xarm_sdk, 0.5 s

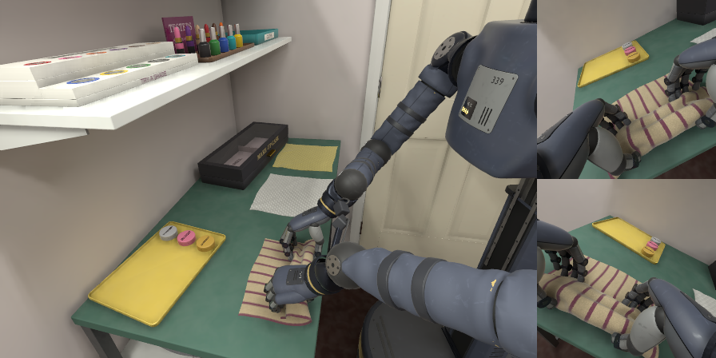R 500 89 484, 5 26 -96, 98 -18 1, 45, tips 15 15 124, 21 74 125, 4 75 125, -13 76 121, -28 71 109. L 522 204 483, -6 -25 -97, -98 22 0, 46, tips 15 -17 124, 22 -77 126, 4 -79 126, -13 -71 122, -28 -74 109. Base. Camera 524 623 1021, 8 -86 -50, -100 -6 -6
right.set_servo_cartesian([500.2, 89.2, 483.6, 179.7, -15.3, 79.8])
right.set_gripper_position(399)
right.move_thumb(15.4, 14.6, 124.3)
right.move_index(21.1, 73.9, 124.9)
right.move_middle(3.5, 75.4, 125.3)
right.move_ring(-12.8, 75.8, 121.5)
right.move_little(-28.1, 70.6, 109.4)
left.set_servo_cartesian([521.8, 204.3, 482.9, -179.9, -14.9, -102.7])
left.set_gripper_position(406)
left.move_thumb(15.4, -17.1, 124.5)
left.move_index(21.6, -77.3, 125.8)
left.move_middle(3.9, -78.6, 125.6)
left.move_ring(-12.7, -71.2, 121.6)
left.move_little(-27.7, -74.1, 109.3)
base.move(0.0, 0.0, 0.0)

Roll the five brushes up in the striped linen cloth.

right.set_servo_cartesian([500.9, 90.0, 483.4, 179.8, -15.2, 79.7])
right.set_gripper_position(252)
right.move_thumb(15.2, 22.6, 123.5)
right.move_index(21.0, 69.8, 124.3)
right.move_middle(3.6, 71.5, 124.3)
right.move_ring(-12.8, 75.1, 121.4)
right.move_little(-28.0, 70.4, 109.4)
left.set_servo_cartesian([522.5, 205.1, 482.7, -180.0, -14.9, -102.6])
left.set_gripper_position(261)
left.move_thumb(15.5, -24.6, 123.8)
left.move_index(20.5, -71.9, 124.8)
left.move_middle(3.9, -74.8, 125.1)
left.move_ring(-12.7, -71.1, 121.7)
left.move_little(-27.7, -72.1, 109.3)
